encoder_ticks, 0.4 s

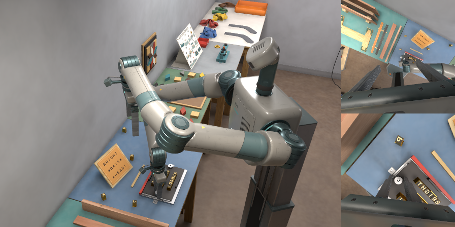R joints 67 35 -111 113 -123 68 -96, 447 -156 35, 0 0 -100, 7 -100 0, 41. L joints 107 1 -80 78 105 -103 81, 569 -103 544, 0 0 -100, 0 -100 0, 128. Torso joints 935. Base. Camera 729 989 1359, -23 -79 -57, -96 26 3
2809,2449,790,3337,646,2826,960,41,3263,2059,1141,2940,3239,872,2966,128,935,0,0,2048

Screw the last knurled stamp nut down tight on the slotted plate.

2839,2440,749,3337,656,2797,750,1,3263,2059,1141,2940,3239,872,2966,128,935,0,0,2048
